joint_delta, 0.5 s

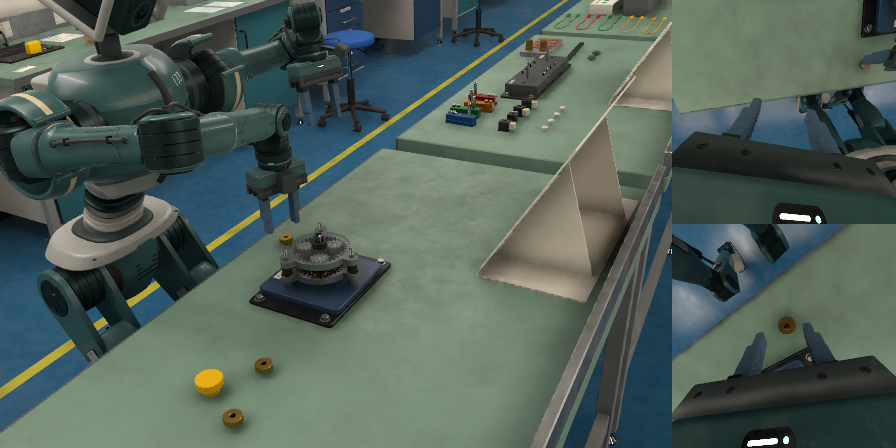R joints 100 -2 -102 103 -83 76 -56, 312 90 51, 1 0 -100, 35 94 0, 52. L joints 140 97 -108 141 -73 103 27, 272 327 186, 19 -8 -98, -36 -93 0, 61. Torso joints 355. Base. Camera 1059 -863 669, -48 74 -46, 85 52 -6

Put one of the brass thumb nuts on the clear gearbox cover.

R495497495496495496495500 B500500500
